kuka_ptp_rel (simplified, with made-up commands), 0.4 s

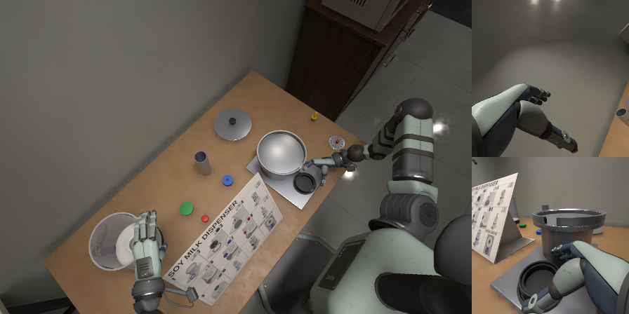R joints 115 61 -24 113 -60 -19 -52, 321 -273 63, -7 79 -61, 98 15 9, 81, tips 13 -15 101, 17 90 104, 3 94 103, -10 94 100. L joints 164 24 -30 115 -65 1 -47, 520 244 414, 54 -46 -70, -59 38 -71, 81, tips 13 10 103, 18 -89 104, 3 -89 105, -11 -90 102. Torso joints 691. Base. Camera 314 165 1030, 29 -29 -91, -75 -66 -3

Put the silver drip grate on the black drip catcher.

R: PTP_REL {A1 2.31, A2 0.80, A3 -4.35, A4 2.35, A5 -2.02, A6 1.33, A7 -1.08}
L: PTP_REL {A1 -0.08, A2 0.04, A3 0.03, A4 -0.08, A5 0.00, A6 -0.01, A7 0.02}
